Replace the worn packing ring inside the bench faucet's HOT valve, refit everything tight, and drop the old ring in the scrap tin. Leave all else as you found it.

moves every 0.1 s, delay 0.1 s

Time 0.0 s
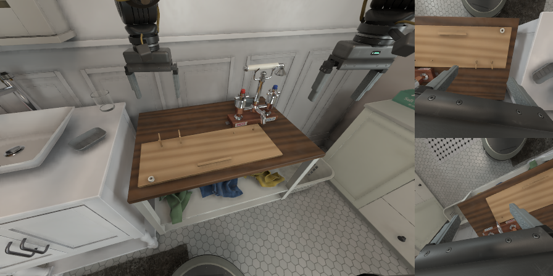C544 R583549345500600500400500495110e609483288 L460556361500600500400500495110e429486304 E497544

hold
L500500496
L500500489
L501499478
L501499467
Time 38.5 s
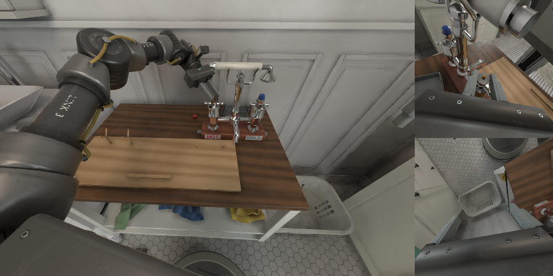C544 R614549313500600500404500527110e620482250 L506568381560553439429500430026e435526349 E516544

L501501504500452501500
L500501504500451501500
L499501504500449501500e440512479
L499501504500446501500e459500481
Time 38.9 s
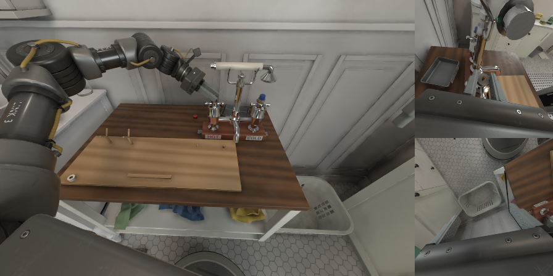C544 R614548313500600500404500527110e620482250 L507568382585552490489500401025e398533342 E516544

L498501504500444501500
L498501503499443501500
L497501502499447501500
L497501501499452501500
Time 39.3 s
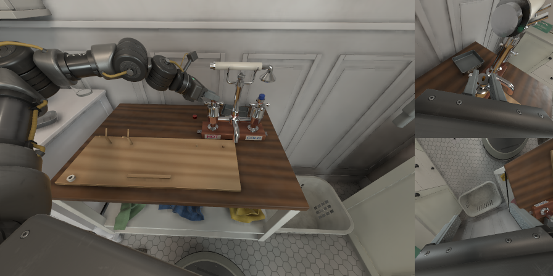C544 R614548313500600500404500527110e620482250 L506568384573553544552500414025e395529339 E516544

R500500500 L497501500500459501500
L498500499500466500500
L498499499500473500513e573457490
L498499498501483500500
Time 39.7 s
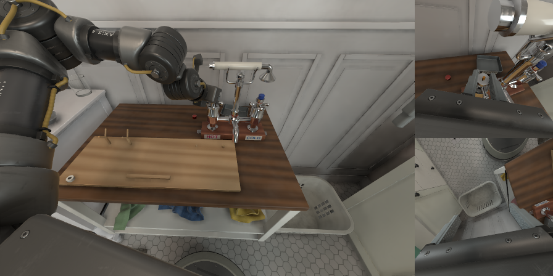C544 R614549313500600500404500527110e619482250 L505568384534554577592499461025e428507340 E516544

L499499498
L500500499
L500500501500502500500
L501501500499510500500
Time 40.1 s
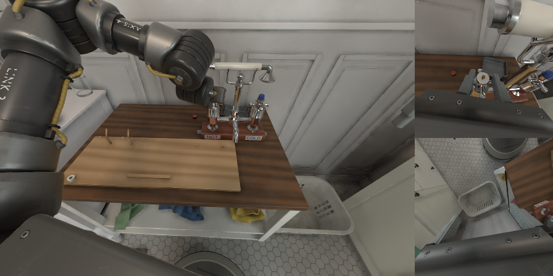C544 R614549313500600500404500527110e620482250 L505568384525553581595500470038e434504339 E516544

L501501499499519500500e449519505
L501501499499529500500
L500500499500536500500
L500499499500543499500
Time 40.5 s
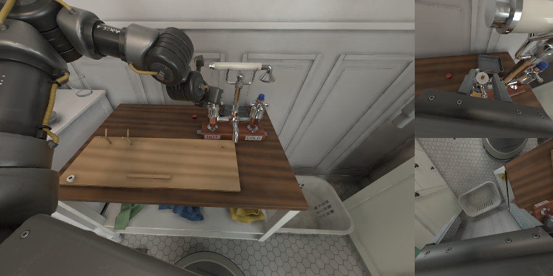C544 R614549313500600500404499527110e619482250 L505569384541554573587500451038e419510341 E516544

R500500500 L502499498500549499500
L503498497501555498500e460539494
L502497497501557498500
L500498497501556498500
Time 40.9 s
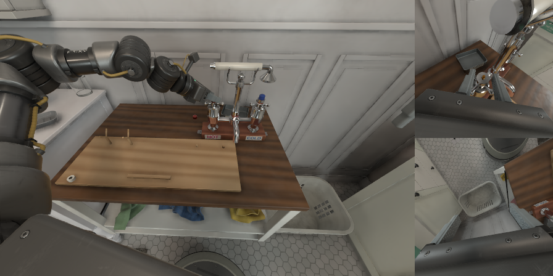C544 R614549313500600500404500527110e620482250 L507569383576555536543499410038e395528339 E516544

L500500497500555499500
L500501496499553499500
L500499495499551499500
L500498496500548499500
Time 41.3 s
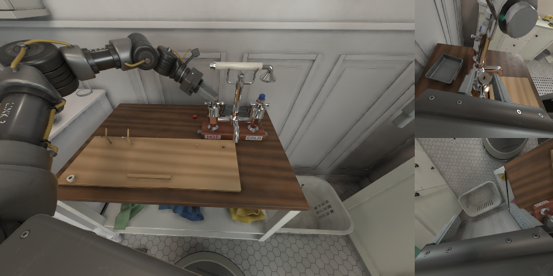C544 R614549313500600500404500527110e620482250 L506569382581554476472500404038e407529344 E516544

L499497497500540499500
L499499497500531500472
L499500498500519501500
hold
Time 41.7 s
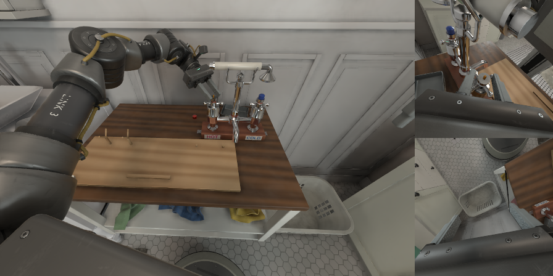C544 R614549313500600500404500527110e619482250 L505568381558552438427500432034e437527349 E516544

L500500500
L500500500500498500500
L501500501500491500500
L501501501500482500500
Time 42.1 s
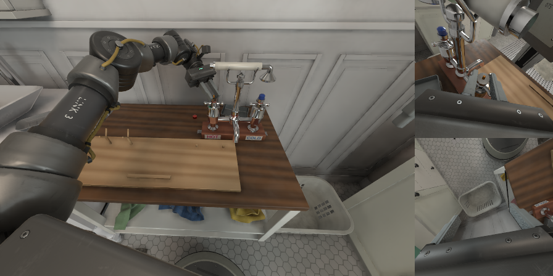C544 R614549313500600500404500527110e620482250 L505568381554553434422500437027e441527349 E516544

L502501502500469500500
L502502502500460501500
L501502503500453501500
L500502504500450501500
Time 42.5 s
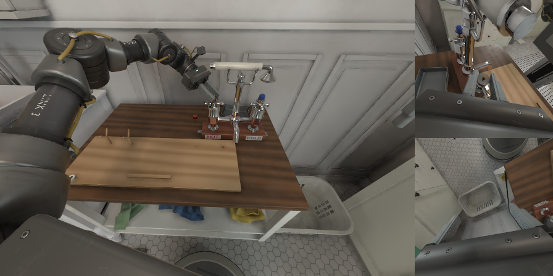C544 R614549313500600500404500527110e620482250 L507568381576553462455500411026e411530346 E516544

L499501504500449501500
L499501504500447501500e458505482
L498501504499445501500
L498501503499443501500
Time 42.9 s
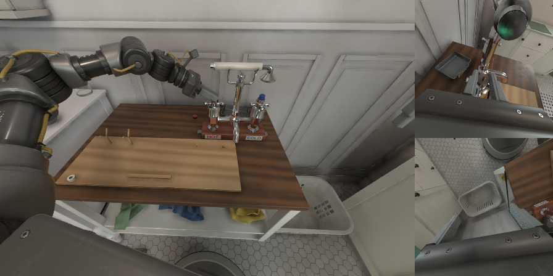C544 R614549313500600500404500527110e620482250 L507568383584553512514500401025e395535341 E516544

L497501502499446501500
L497501501499452500500
R499500500 L497501499500458500500
L497500499500465500500e583447498
